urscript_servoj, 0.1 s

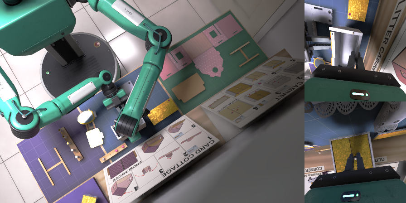R joints 93 -4 -117 100 -154 89 120, 604 122 76, 91 1 -42, 0 100 1, 10. L joints 86 24 -81 78 -96 96 -37, 683 110 125, 0 0 -100, 100 0 0, 5. Torso joints 564. Base. Camera 821 137 1288, -17 10 -98, 53 85 0
servoj([1.6195, -0.0679, -2.0384, 1.7395, -2.6900, 1.5619, 2.0971]) # right
rq_move(231) # right
servoj([1.4968, 0.4181, -1.4206, 1.3642, -1.6689, 1.6677, -0.6381]) # left
rq_move(243) # left
set_torso([0.564])
set_base([0.000, 0.000, 0.0000])

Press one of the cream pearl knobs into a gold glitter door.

servoj([1.6187, -0.0650, -2.0375, 1.7208, -2.6910, 1.5433, 2.0872]) # right
rq_move(255) # right
servoj([1.4953, 0.4245, -1.4203, 1.3848, -1.6656, 1.6708, -0.6235]) # left
rq_move(255) # left
set_base([0.000, 0.000, 0.0001])
